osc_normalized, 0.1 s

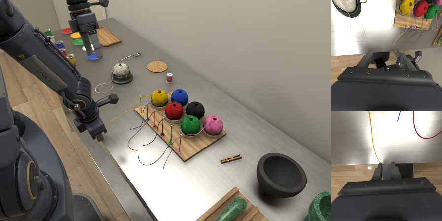R 316 -6 19, 15 16 -98, -4 -98 -17, 24. L 423 153 222, -2 -35 -94, -4 -94 35, 80. Camera 158 -535 609, 48 55 -68, 77 -64 3

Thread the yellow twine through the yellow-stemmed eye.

[-0.002, 0.003, -0.004, 0.000, 0.000, 0.000, 0.56, 0.000, 0.000, 0.000, 0.000, 0.000, 0.000, -0.45]
